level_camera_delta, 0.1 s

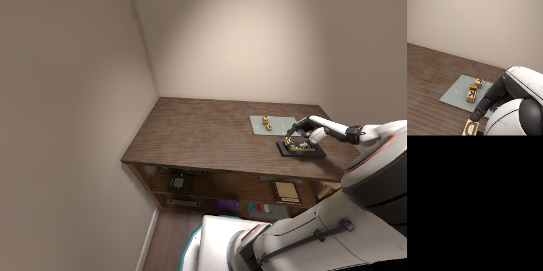R 409 469 427, -48 87 15, 2 -16 99, 15, tips 21 42 176, 21 92 178, 9 64 90, -14 59 80, -31 59 72. Base. Camera 546, 0 72 70, 100 0 0

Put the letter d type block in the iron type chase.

R497509494499499501485t501512497i502488497m500500500r499501499l501499500 B500500500
